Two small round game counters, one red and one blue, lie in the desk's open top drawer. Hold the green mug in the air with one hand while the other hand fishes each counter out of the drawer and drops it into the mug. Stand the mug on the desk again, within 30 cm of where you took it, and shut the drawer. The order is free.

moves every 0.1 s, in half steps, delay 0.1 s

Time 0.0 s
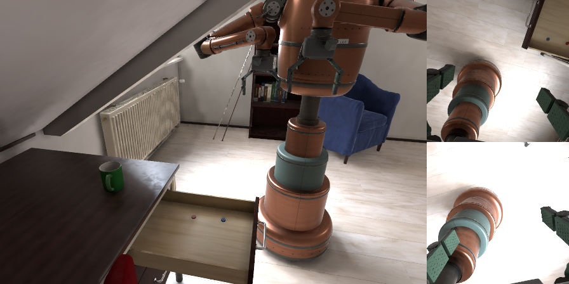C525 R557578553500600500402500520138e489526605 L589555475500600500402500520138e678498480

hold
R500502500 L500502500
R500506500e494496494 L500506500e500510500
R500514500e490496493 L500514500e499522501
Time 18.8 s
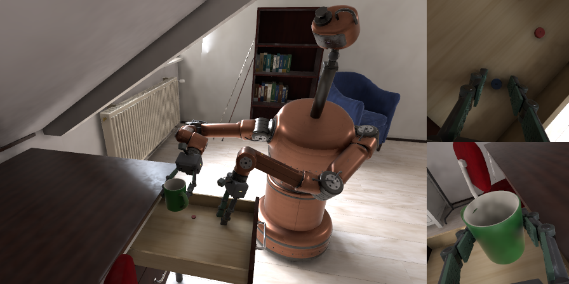C525 R468641442473535410404500528076e475637585 L512680458468594490469500595041e617650469

hold
L500498500500500500473
hold
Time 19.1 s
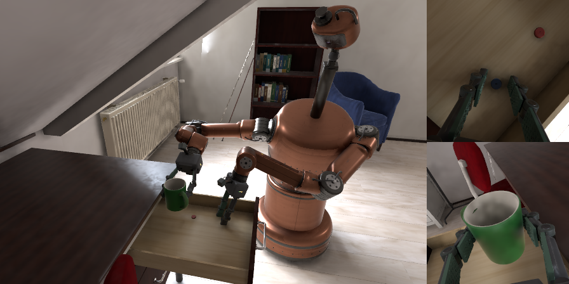C525 R468641442473535410404500528076e475637585 L512680458468594490469500595039e617650469

hold
hold
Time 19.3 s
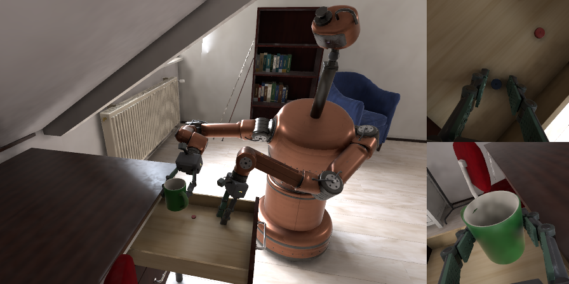C525 R468641442473535410404500528076e475637585 L512680458468594490469500595029e617649469

hold
hold
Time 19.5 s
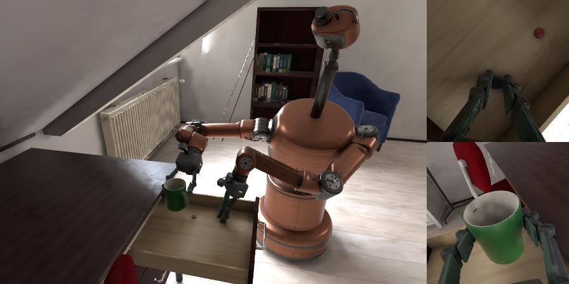C525 R468641442473535410404500528076e475637585 L512680458468594490469500595019e617649469

hold
L503498500500500500494
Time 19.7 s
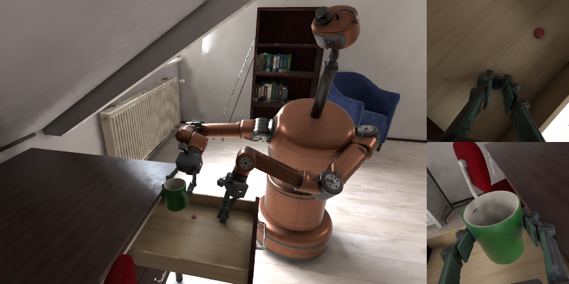C525 R468641442473535410404500528076e475637585 L512680458468594490469500595019e617649469

hold
hold
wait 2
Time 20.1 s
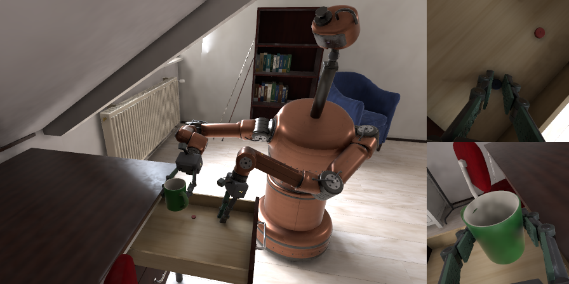C525 R468641442473535410404500528076e475637585 L512680458468594490469500595019e617649469

L502472487
L500444472
L499410450
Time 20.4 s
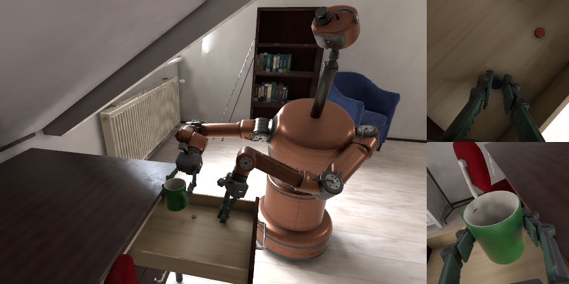C525 R468641442473535410404500528076e475637585 L512679457468594490469500595019e617647469

L494390436500500503500
L487378429498504513500
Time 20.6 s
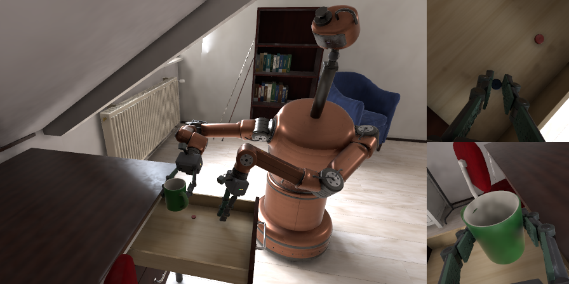C525 R468641442473535410404500528076e475637585 L512671453468594490469499595019e615641468

L478372429494508525500
L468370439491512537500
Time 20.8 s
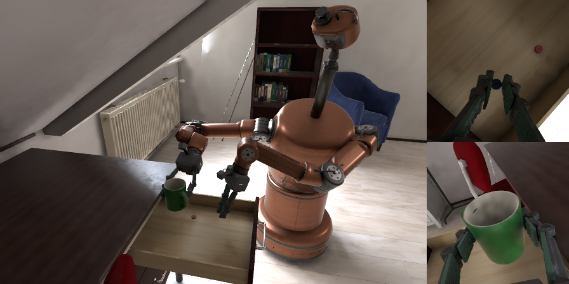C525 R468641442473535410404500528076e475637585 L510659446463593490470498596019e615634467

L457368447491514542500
L444368463491516545500
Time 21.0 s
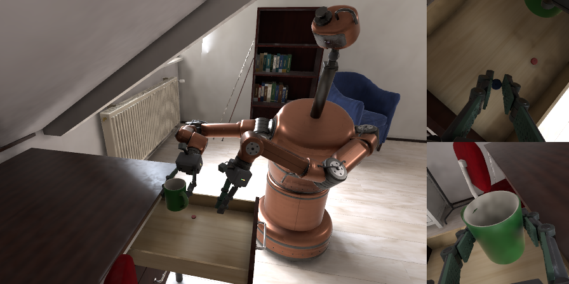C525 R468641442473535410404500528076e475637585 L508651442456589490473498596019e616631465

L431370475490516547500
L418378494490516547500
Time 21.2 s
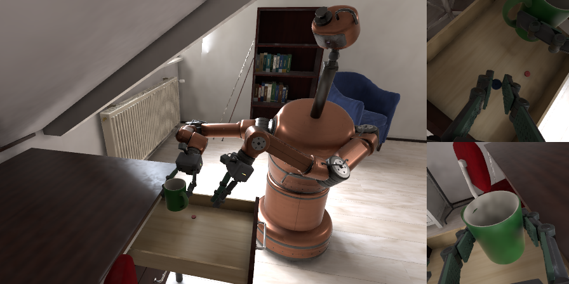C525 R468641442473535410404500528076e475637586 L502638438442581490479497598019e616627464

L405386506490514547500
L389406521490514547500
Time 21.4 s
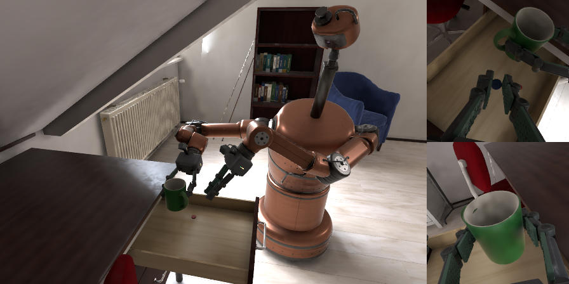C525 R468641442473535410404500528076e475637585 L494629438432573491484497599019e615624465

L382430528490514547500
L387468524491514542500
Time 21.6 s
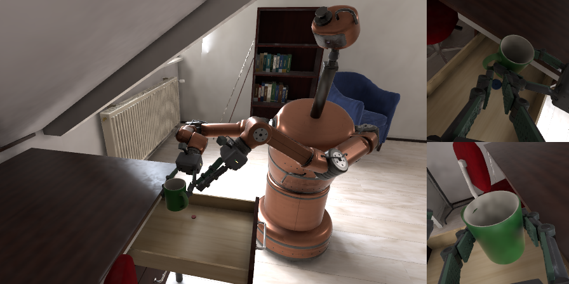C525 R468641442473535410404500528076e475637585 L485622440423564492488498599019e612621469

L402498515493512538521
L436512506
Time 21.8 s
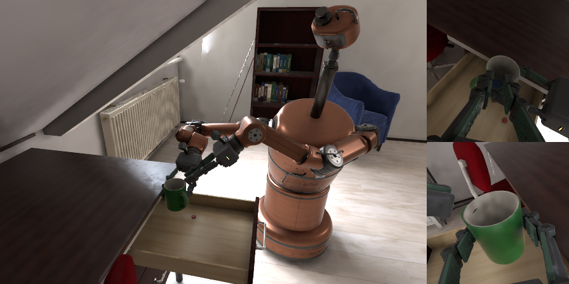C525 R468641442473535410404500528076e475637585 L476621442417555494493499600021e609621473

L466510502
L489504503
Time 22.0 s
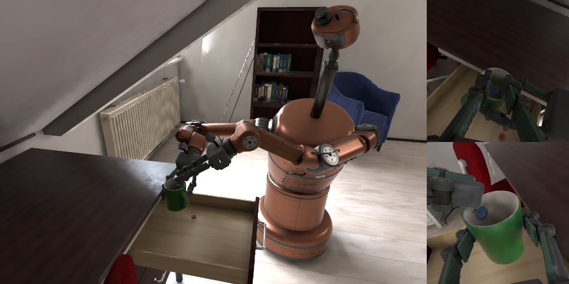C525 R468641441473535410404500528076e475637585 L472622442414551495494499600036e607621474

hold
L501500501499500501500
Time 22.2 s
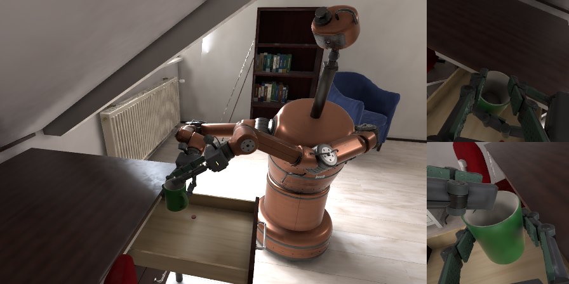C525 R468641442474535410404500528076e475637585 L472622442414550495494500600040e607622475

hold
hold
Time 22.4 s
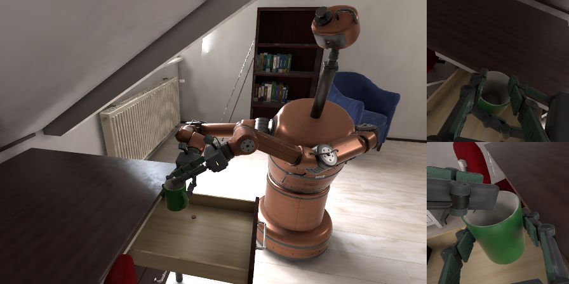C525 R468641442473535410404500528076e475637585 L472622442413550495494500600040e607622475

L503498500
hold
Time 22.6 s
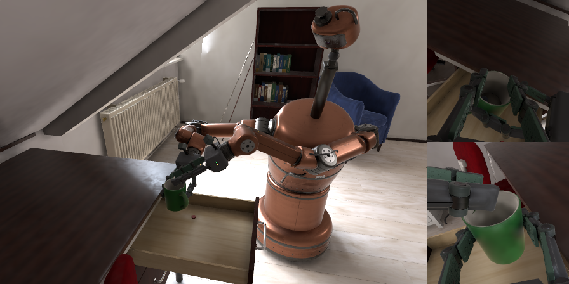C525 R468641442473535410404500528076e475637586 L472623442413550495494500600040e607622475

hold
L531492503500502494500
L562488509500504486500e534514458
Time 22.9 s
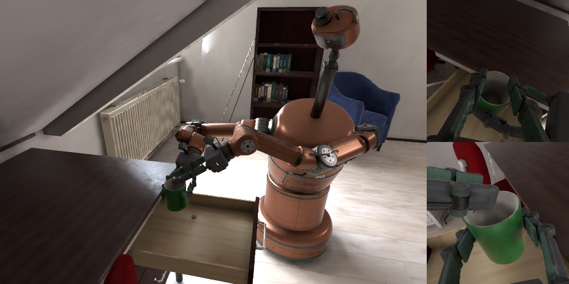C525 R468641442473535410404500528076e475637586 L472623442414550495494500600040e608623474

L600488517500506477500e553524437
L623500525502508470500
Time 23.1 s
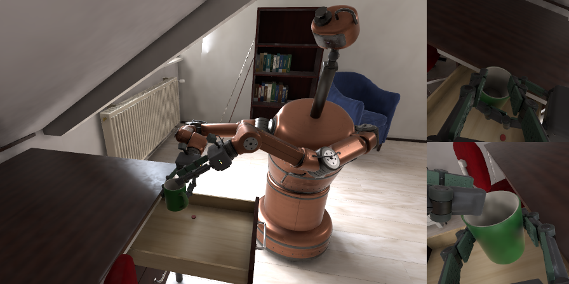C525 R468641442474535410404500528076e475637585 L481621443417556496496500600040e612624469

L627528538502508467500
L617556548502510465500
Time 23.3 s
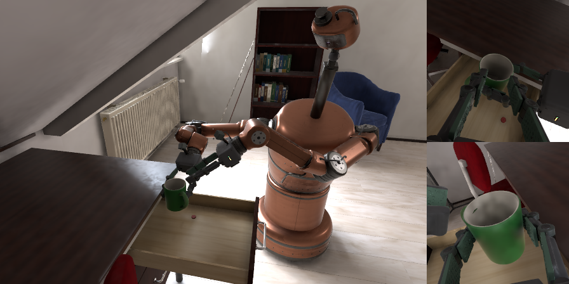C525 R468641442474535410404500528076e475637585 L489622445421561497497501600040e616628464

L590588557502510465500
R501496501 L562610560502510465500
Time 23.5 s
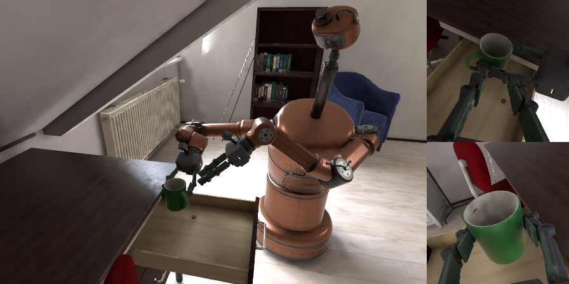C525 R468641442474535410404500528076e475637585 L498628449427568499500501600040e620632461

L528626557502508473500
L502634551
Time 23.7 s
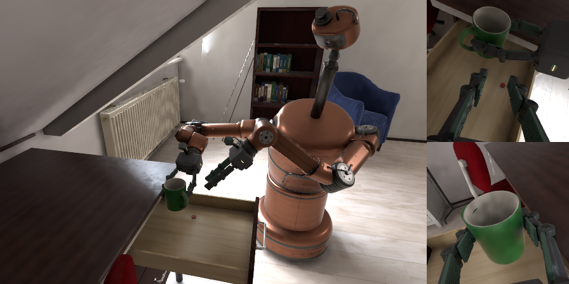C525 R468641442473535410404500528076e475637585 L501641455434575501502500600040e621637461

L478636544
L460634539
